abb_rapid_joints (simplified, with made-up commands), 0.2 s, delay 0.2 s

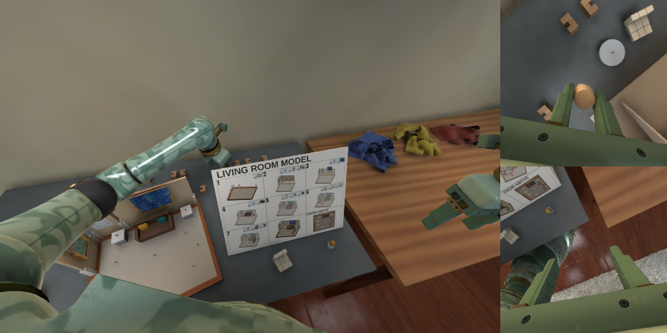R joints 115 77 -106 129 133 -111 77, 338 -334 321, -1 -1 -100, 20 -98 1, 70. L joints 47 33 -48 89 79 -98 40, 540 204 137, 26 -14 -96, -47 -88 0, 26. Torso joints 415. Base. Head 12 49. Camera 118 16 649, 65 13 -75, 20 -98 0
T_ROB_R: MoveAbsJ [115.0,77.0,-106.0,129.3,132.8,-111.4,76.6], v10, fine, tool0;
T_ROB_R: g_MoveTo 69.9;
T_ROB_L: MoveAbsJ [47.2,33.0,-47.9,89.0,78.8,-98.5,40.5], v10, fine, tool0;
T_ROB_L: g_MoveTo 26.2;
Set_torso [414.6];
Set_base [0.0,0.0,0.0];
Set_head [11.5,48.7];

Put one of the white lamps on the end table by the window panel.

T_ROB_R: MoveAbsJ [115.0,77.1,-106.0,129.3,132.8,-111.4,76.6], v10, fine, tool0;
T_ROB_L: MoveAbsJ [47.9,33.8,-47.8,90.7,80.4,-100.5,43.2], v40, fine, tool0;
T_ROB_L: g_MoveTo 20.3;
